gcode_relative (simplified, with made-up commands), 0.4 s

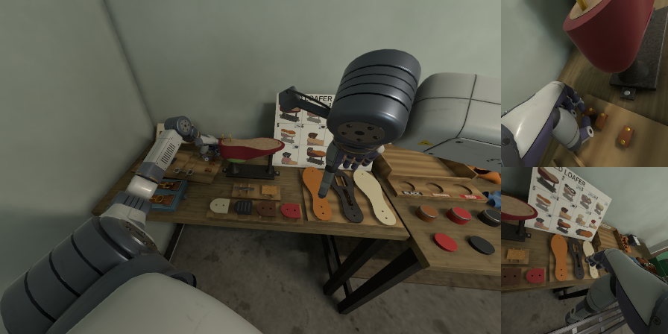R 443 84 263, 0 0 -100, 100 0 0, 96, tips 15 -12 123, 21 106 124, 4 106 125, -13 107 122, -28 104 102. L 519 581 15, 1 0 -100, -99 16 -1, 2, tips 18 -34 106, 19 -57 108, 7 -43 65, -10 -40 58, -21 -40 52. Base. Head 38 42. Camera 116 52 532, 59 46 -66, 61 -79 0

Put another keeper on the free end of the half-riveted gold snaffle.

T2 G91 G1 X-49.5 Y13.8 Z30.2 A-0.2 B0.4 C7.3 S0.0
T2 M100 (thumb) -0.7 -0.9 -0.3
T2 M100 (middle) 0.0 -1.0 -1.5
T2 M100 (little) -0.4 -1.0 -0.9
